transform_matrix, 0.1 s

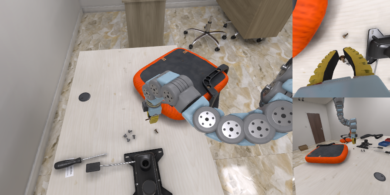R 527 166 103, 4 3 -100, -81 58 -2, 16. Base. Camera 242 542 854, 40 -48 -78, -78 -63 -2
matrix: -0.581 -0.813 0.044 0.527 -0.812 0.582 0.029 0.166 -0.050 -0.019 -0.999 0.103; gripper: 0.016
base: 0.000 0.000 0.000

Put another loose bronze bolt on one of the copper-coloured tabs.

matrix: -0.723 -0.681 0.115 0.535 -0.679 0.732 0.064 0.142 -0.128 -0.032 -0.991 0.117; gripper: 0.013
